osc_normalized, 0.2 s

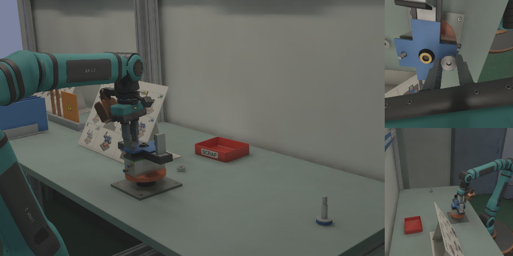R 372 121 154, 1 0 -100, -94 -33 -1, 27. Camera -416 -1111 584, 62 74 -26, 76 -65 -4

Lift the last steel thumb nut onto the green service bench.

[-0.001, 0.000, 0.002, 0.001, 0.000, 0.609, 1.00]
